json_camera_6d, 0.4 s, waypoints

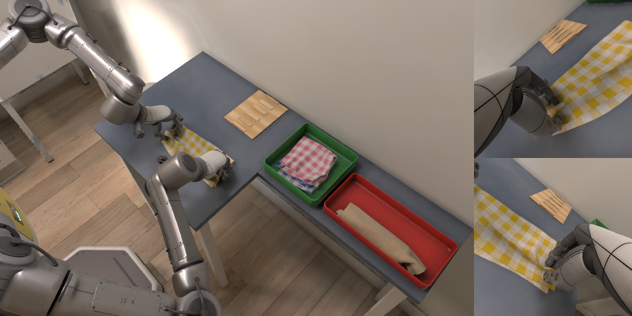R -65 53 1120, 10 51 85, 65 -68 34, 8, tips 17 40 134, 24 64 135, 7 64 135, -11 59 131. L -224 -76 1224, 9 56 82, -77 56 -30, 24, tips 16 -35 131, 24 -70 133, 6 -80 134, -11 -77 131. Base. Camera 968, -7 -56 -83
{"right": {"position": [-0.065, 0.053, 1.120], "rotation": [-0.754, -0.521, 0.400, 0.649, -0.681, 0.338], "gripper": 0.008, "thumb": [0.017, 0.040, 0.134], "index": [0.024, 0.064, 0.135], "middle": [0.007, 0.064, 0.135], "ring": [-0.011, 0.059, 0.131]}, "left": {"position": [-0.224, -0.076, 1.224], "rotation": [0.629, 0.610, -0.482, -0.773, 0.559, -0.300], "gripper": 0.024, "thumb": [0.016, -0.035, 0.131], "index": [0.024, -0.070, 0.133], "middle": [0.006, -0.080, 0.134], "ring": [-0.011, -0.077, 0.131]}, "base": [0.000, 0.000, 0.000]}

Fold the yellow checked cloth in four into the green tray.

{"right": {"position": [-0.064, 0.054, 1.121], "rotation": [-0.755, -0.519, 0.401, 0.649, -0.678, 0.344], "gripper": 0.010, "thumb": [0.016, 0.038, 0.134], "index": [0.024, 0.064, 0.135], "middle": [0.007, 0.064, 0.135], "ring": [-0.011, 0.060, 0.131]}, "left": {"position": [-0.224, -0.074, 1.225], "rotation": [0.628, 0.611, -0.482, -0.773, 0.560, -0.297], "gripper": 0.023, "thumb": [0.015, -0.033, 0.133], "index": [0.025, -0.069, 0.134], "middle": [0.006, -0.076, 0.134], "ring": [-0.011, -0.072, 0.131]}, "base": [0.000, 0.001, 0.000]}
